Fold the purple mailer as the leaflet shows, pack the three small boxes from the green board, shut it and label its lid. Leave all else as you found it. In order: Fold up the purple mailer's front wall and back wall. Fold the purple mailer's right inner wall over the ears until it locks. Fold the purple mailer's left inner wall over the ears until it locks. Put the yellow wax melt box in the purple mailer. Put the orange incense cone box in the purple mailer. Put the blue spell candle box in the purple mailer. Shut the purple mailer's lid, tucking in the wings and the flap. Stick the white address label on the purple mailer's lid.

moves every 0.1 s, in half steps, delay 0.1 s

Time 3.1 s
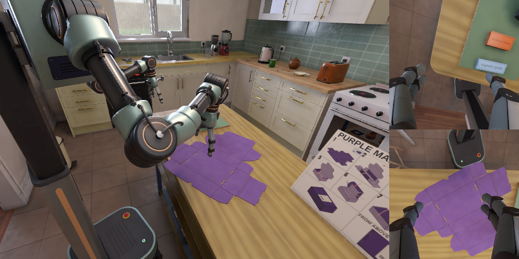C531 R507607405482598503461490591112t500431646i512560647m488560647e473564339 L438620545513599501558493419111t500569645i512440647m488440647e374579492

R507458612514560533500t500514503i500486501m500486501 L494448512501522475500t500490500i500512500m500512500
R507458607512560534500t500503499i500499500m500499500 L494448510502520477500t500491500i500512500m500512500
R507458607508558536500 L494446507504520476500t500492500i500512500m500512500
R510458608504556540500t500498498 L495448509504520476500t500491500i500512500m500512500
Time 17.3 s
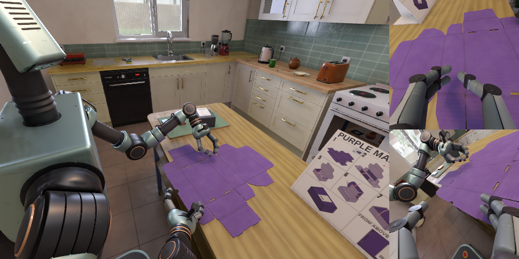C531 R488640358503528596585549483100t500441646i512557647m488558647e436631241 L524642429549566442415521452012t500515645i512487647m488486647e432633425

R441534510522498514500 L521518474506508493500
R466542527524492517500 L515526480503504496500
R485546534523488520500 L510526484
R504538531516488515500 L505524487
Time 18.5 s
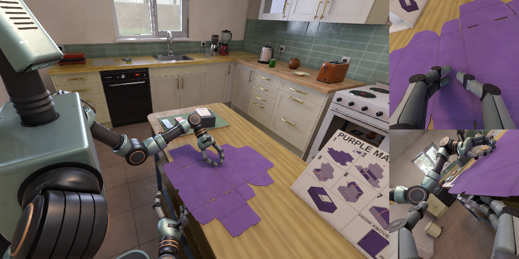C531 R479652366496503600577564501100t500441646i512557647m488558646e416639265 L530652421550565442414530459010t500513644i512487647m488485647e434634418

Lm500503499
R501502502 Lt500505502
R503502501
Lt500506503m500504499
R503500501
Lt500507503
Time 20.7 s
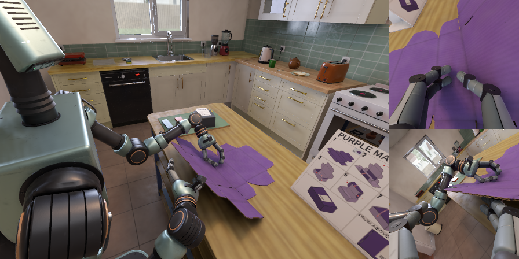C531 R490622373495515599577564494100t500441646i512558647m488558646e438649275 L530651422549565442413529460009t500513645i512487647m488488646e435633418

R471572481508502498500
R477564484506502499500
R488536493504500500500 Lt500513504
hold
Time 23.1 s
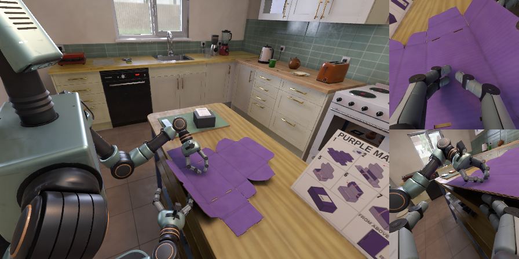C531 R481647370499511599596527498100t500441645i512559646m488558646e413640272 L509652408544565438410531469008t500511644i512487647m488485646e420644407

Lt500512504m500502501
R505498502499498494500i500497501
R517498503500492482500i500498501 Lt500513505
R528498502501488471500i500499501 Lt500514505m500502501
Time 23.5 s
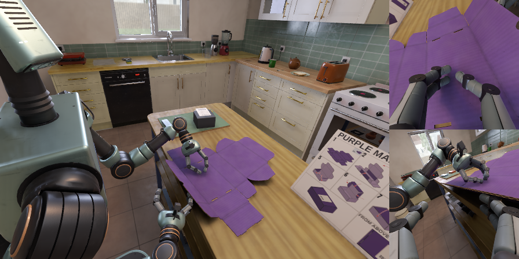C531 R482647370499511599597524498099t500441646i512555647m488558646e413640272 L509652408544565438410531469008t500511644i512487647m488485646e420644407

R534498502502486466500 Lt500515505
R541496503499488470500i500503500
R552488506497490479500i500506500 Lt500516505
R552486497495494489500i500509499 Lt500517504
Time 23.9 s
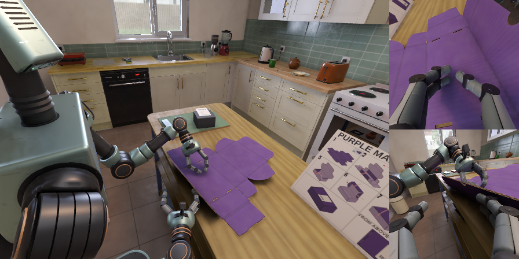C531 R489647370493511599600503507096t500441646i512550648m488558647e426644268 L510652408545564438410531468008t500512645i512487647m488486647e421644407

R535492470493496494500i500510499
R516506446i500511498 Lt500518504
R514512436496500500500i500511498
R519514438i500510498 Lt500518505m500503500
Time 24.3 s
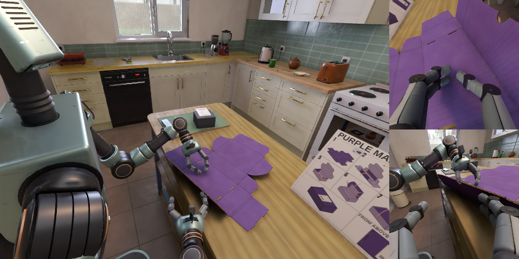C531 R495647362490515598600500510099t500441646i512555647m488558646e440642255 L510652408545564438410531468009t500513644i512487647m488486647e421644407

R524514444497496499500i500509498 L494526501t500518505
R531512463496492500500 Lt500519505
R541502494492488502500
R539488526488484508500i500503499
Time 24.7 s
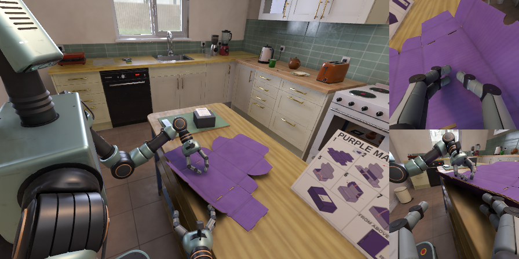C531 R500649352486519597599501514101t500441646i512561646m488558647e453630238 L510652408545565438410531468010t500513644i512487647m488486647e421644408

R526474550484482518500 Lm500502500
R507468561480484527500i500502499
R484466563475488532500i500499500 L496526500
R473472555476492529500i500495502
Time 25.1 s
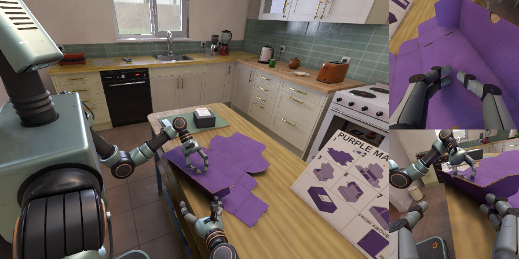C531 R504644361473526593596517523105t500441645i512567644m488558646e462639252 L509651408544565438410531468010t500514644i512487647m488487647e420644408

R481484534486494518500i500491503 Lm500501500
Ri500488504
Ri500488503m500504500
Ri500489502
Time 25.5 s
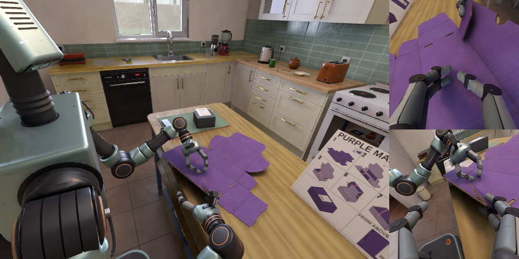C531 R501642365468531589593530523101t500441645i512563646m488555647e462645264 L509651408544565438410530468010t500514644i512487647m488487647e421644408

Ri500491502
R518492491496500506500i500493501m500505499
R555478463488506517500i500493501 Lt500517505
R590466446480512527500m500506499 Lm500500499
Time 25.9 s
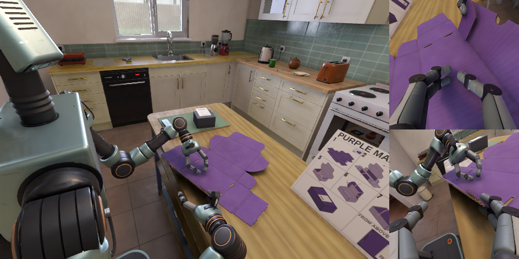C531 R503641364467532589592534522098t500441646i512556647m488555647e464644263 L509651408544565438410531468010t500514644i512487647m488487647e421644408

R608462457478516533500m500507499 Lm500499500
R614466488479520534500i500503499m500501500
R616472525479524534500i500505499m500498500
R615480547481526535500i500505499 Lt500517506
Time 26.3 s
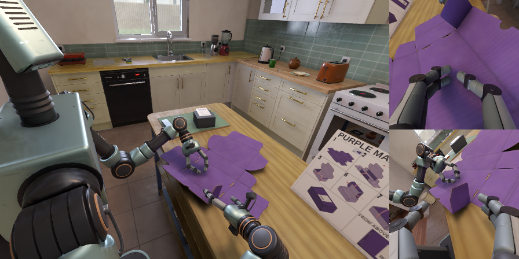C531 R526634357470538587583556504099t500441646i512554647m488560646e483635257 L509652408544565438410530468010t500514644i512487647m488486646e421644408

R616488558481526535500
R616496562483526535500
R613502566485524534500
R608508564486524531500
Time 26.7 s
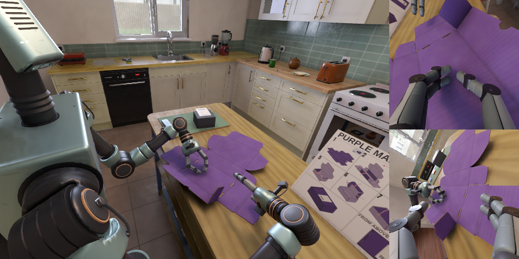C531 R550632369475542587564575483100t500441646i512557647m488559646e497634281 L509652408544565437410530468010t500513645i512487647m488486646e421644408

R603512564488524530500
R593514560491522527500 Lt500518505m500501500
R575514551492516520500
R559512540492514515500
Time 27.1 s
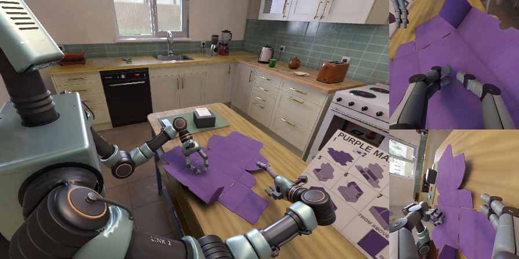C531 R571634382478543588543585469100t500441646i512557647m488559646e510623301 L509652408543565437410530468010t500513645i512487647m488486646e421644408

R552512535493512514500 Lm500501501
R547514538494512512500
R525522552497510508500
R501532564499508503500
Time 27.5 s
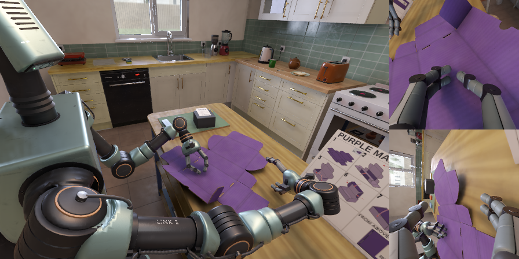C531 R581636390480545587532587463100t500441646i512557647m488559646e517609311 L509651408544565438410530468010t500514645i512487647m488487647e421644408

R482526560502500495500
R473510542505490487500
R469502515514480473500
R467500496525474459500 Lm500499500
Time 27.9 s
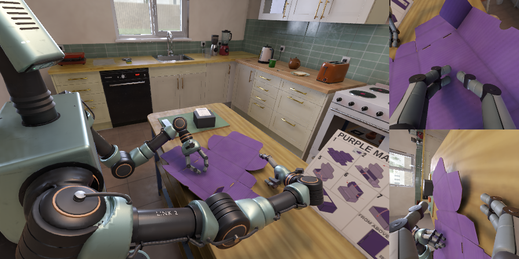C531 R578640400480543588537586466100t500441646i512557647m488559646e517606318 L509651408544565438410530468010t500514645i512487647m488487647e420644408

R467504482531470450500
R467502478532468447500
R467500478533468449500
R468500480533466449500
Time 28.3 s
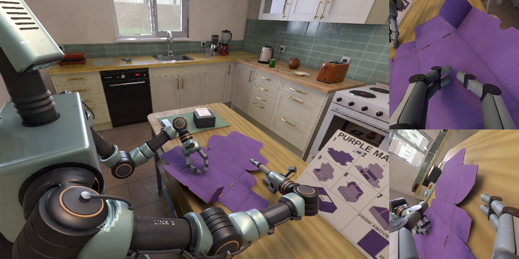C531 R571640397474532591570571495100t500441646i512557647m488559646e513615314 L509652408544565437410530468010t500513645i512487647m488486647e420644408

R466504481534464451500
R462504480535460452500
R458504482534462455500
R453504480533462458500
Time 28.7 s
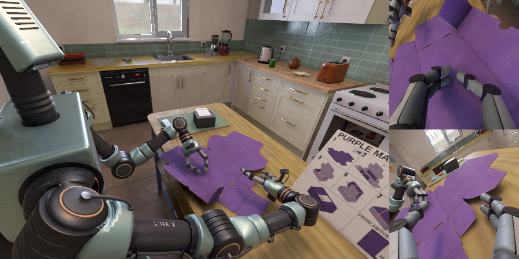C531 R563641393459521589587540531100t500441646i512557647m488559646e513615313 L509652408544565437410530468010t500513645i512487647m488486647e421644408

R435504475527456467500
R420502467519450480500
R418506457509460496500 Lt500517504
R426510447503474505500
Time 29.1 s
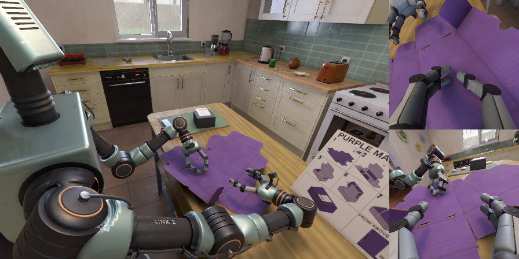C531 R548641386437516576577515562100t500441646i512558647m488559646e514614314 L509652408544565437410530468010t500513645i512487647m488486647e421644408

R445508444495490509500 L497526499502500504500
R466500447489502514500
R504494463477516526500
R537492476465524539500
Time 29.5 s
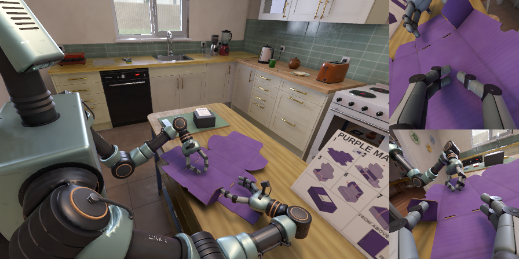C531 R539642375432514572573524564100t500441646i512558647m488559646e505627305 L509652408544565437410530469010t500514644i512487647m488486646e421644408

R535482490457528545500 Lt500516505m500499501
R510470502454530544500
R484462518453530540500
R472458535452530534500
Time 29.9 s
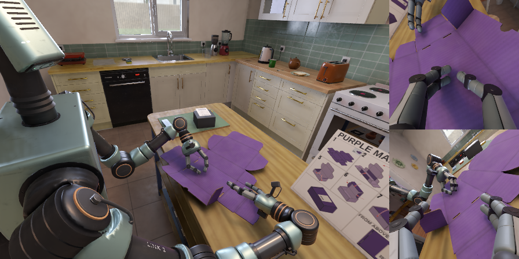C531 R543638374443519580570562535100t500441646i512558647m488559646e504630299 L509652408544565437410530469010t500514644i512487647m488486646e420644408

R466464554456528523500 Lt500516506
R466474563460524514500
R470488567469516506500
R476498560477510498500 Lm500499501
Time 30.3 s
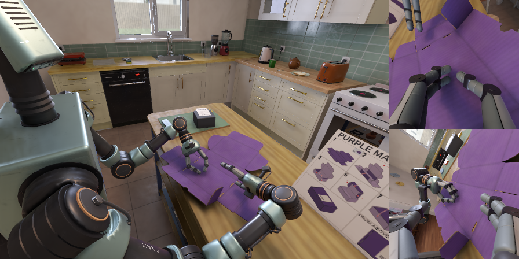C531 R537632385455537581563577500100t500441646i512558647m488559646e497635301 L509652408544565437410530469010t500513645i512487647m488486647e420644408

R487502537486504498500
R496502515 Lt500517505
hold
hold
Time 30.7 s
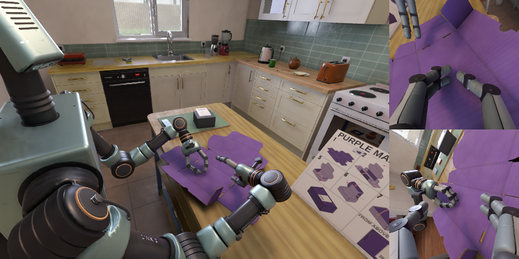C531 R534632391457544579564576492100t500441646i512558647m488559646e495635309 L509652408544565437410530469010t500513645i512487647m488486647e421644408

R527498467503500501500t500496500i500504500m500503500
R551496440505500502500t500488500i500513500m500511500
R566500438507500506500t500482498i500520498m500519498
R561508460511500510500t500477493i500524492m500524492
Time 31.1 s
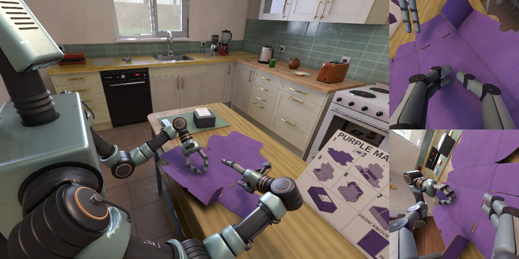C531 R541631384457542580564577494117t500433646i512567647m488566646e499633304 L509652408544565437410530469010t500513645i512487647m488486647e421644408

R555518489513502514500t500476487i500525487m500526487
R546524513514504515500t500475482i500525484m500525484 Lt500518505
R525518534513504514500
R501516544508502512500m500514490
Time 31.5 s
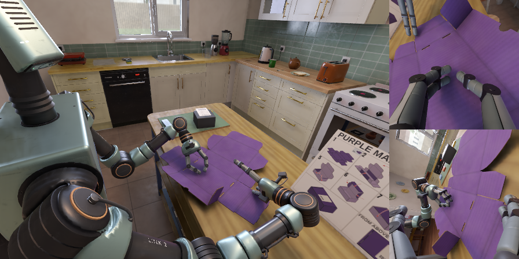C531 R552634382454529584556583501126t500403631i512597633m488590637e505628302 L509652408544565437410530469010t500513645i512487647m488486647e421644408

R479514550504500509500t500497497m500515489 Lm500500501
R464512550505498506500m500516488
R457512531512490503500m500514489 Lt500517504m500501500
R457512512521482501500m500510491 Lt500516504m500501499
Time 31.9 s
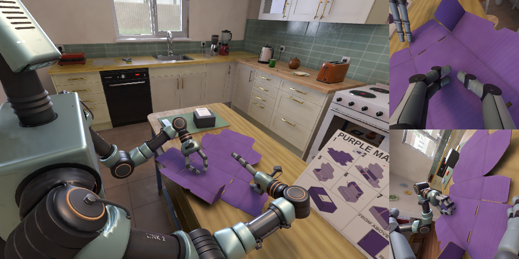C531 R548632391455525586557582506126t500398626i512602629m488603628e505627307 L508651408543565437410530469012t500515645i512487647m488486648e421644408

R461510488529474500500m500504496 Lt500515504
R461506474533468495500m500501499
R461504470534468493500m500497503
R456500472532470489500m500494506 Lt500513505
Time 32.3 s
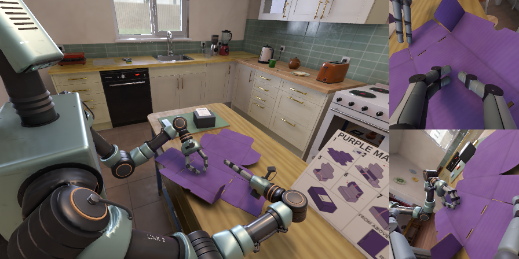C531 R542632386443516580562573530126t500398626i512602629m488613617e503629307 L509651408542565437409529469013t500516644i512487647m488486647e421644408

R451504477531474485500m500493508 Lt500511505
R450510479528476484500m500492508
R455516479527474483500m500490509 Lt500509504
R459520480524474480500m500488510 Lt500509504
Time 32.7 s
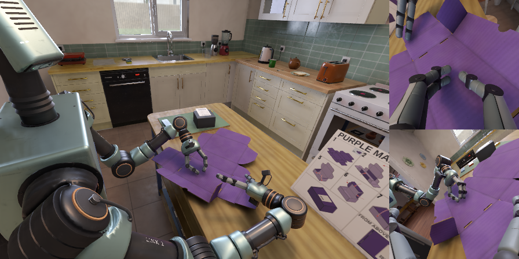C531 R535633380434512574567553551126t500398626i512602629m488609622e502631305 L508651408542565437409529469013t500516645i512487647m488486647e421644408

R473524480523478474500 Lt500510505
R483526477522482467500m500502499
R488530479521486466500m500505497
R492530484520490464500 Lt500512504
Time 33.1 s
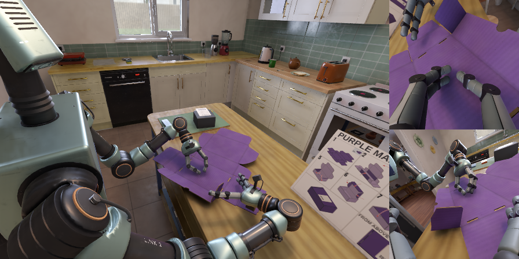C531 R529638375427516566567529568126t500398626i512602629m488601630e500632304 L509651408543565437410529469010t500513645i512487647m488485647e421644408

R495534489520492464500
R497536495520492464500 Lt500513504m500502499
R495536504520502464500
R492534515519514466500 Lm500503499
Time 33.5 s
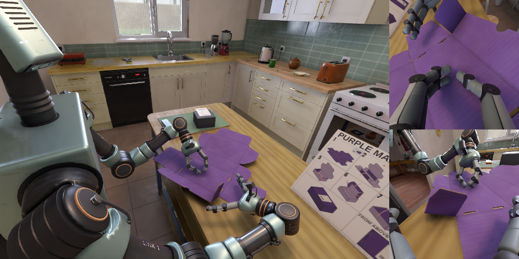C531 R528645373428525565567500574126t500398626i512602629m488602629e498634302 L509652408543565437410530469010t500513645i512487647m488485647e421644408

R484526527516534477500
R479514534515548489500 Lt500514504
R483506526510536498500
Lm500503499
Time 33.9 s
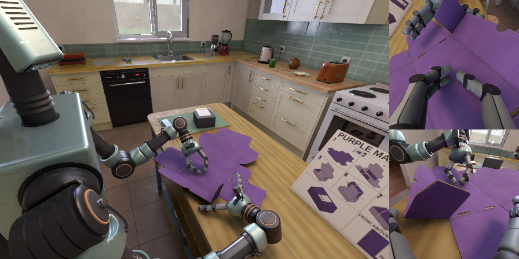C531 R525650379451526583582482554126t500398626i512602628m488602629e486643295 L509652408543565437410530469010t500513645i512487647m488485647e421644408

hold
R503502501500500500500
R500500500t500504504i500495503m500495503 Lt500514504m500503499
R503494501494500507500t500512510i500487508m500487508
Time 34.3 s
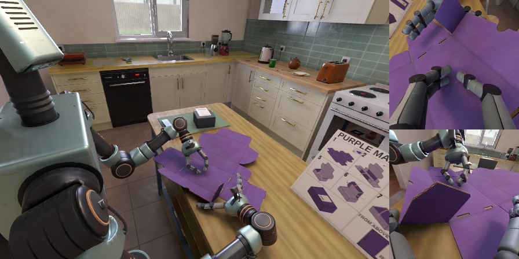C531 R525650380453525585584481551126t500398626i512602629m488602629e483644293 L509652408543565437410530469010t500513644i512487647m488485646e421644408

R505486502490500516500t500512510i500487509m500488508
R509484505487500519500t500501500i500488508m500488507 Lt500514505m500504500
R510484506486500522500i500490506m500490506
R510488506487498519500i500493504m500493504
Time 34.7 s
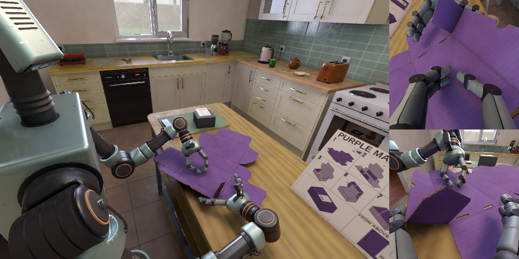C531 R526647380451526583585494552126t500406632i512587639m488588638e485643294 L509652408543565437410530469010t500514644i512487647m488486647e421644408

R511490504488498517500m500496503 Lt500514505
Rt500506504i500496502m500497501 Lm500503499
R503498501498500505500t500502502i500499501m500499501
Rt500509508
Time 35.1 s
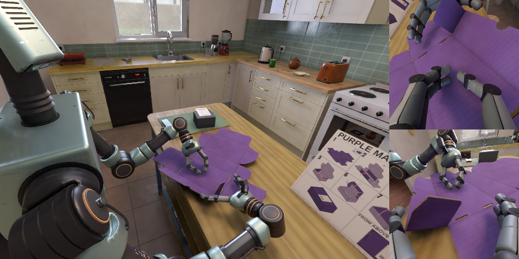C531 R527646381447526581585506553126t500406632i512581642m488582642e488641297 L509651408543565437410530469010t500514645i512487647m488486647e421644408

R500500500500500500500t500509508i500501500
Rt500504502i500497501m500498501
Rt500498499i500492504m500493504
Rt500505504m500492505
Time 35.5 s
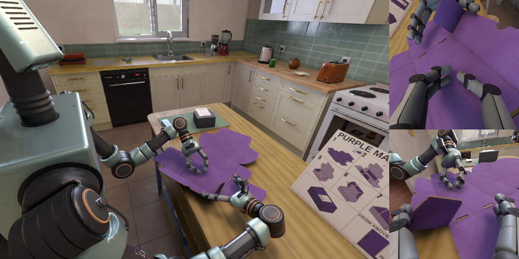C531 R527646380447526581585506553126t500413638i512580643m488581642e488641297 L509651408543565437410530469010t500514645i512487647m488486647e421644408

Rt500513509
Rt500516509i500498502
Rt500519509
Rt500516507
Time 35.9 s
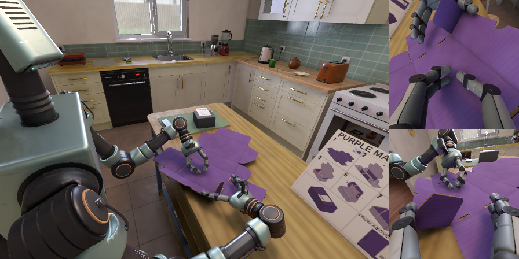C531 R527645380447526581584506553126t500422644i512575646m488574647e488641297 L509652408544565437410530469009t500513645i512487647m488486647e421644408

Lm500504499
Rt500505501 Lt500516505
Rt500498498
Rt500492495
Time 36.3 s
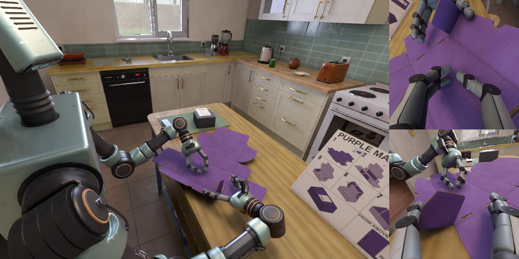C531 R527645380447526581584506553126t500431648i512574647m488574647e489641297 L509652408544565438410531469009t500512645i512487647m488486646e421644408

Rt500487493 Lt500517505
Rt500488494 Lm500503499
Rt500498500
Rt500504503
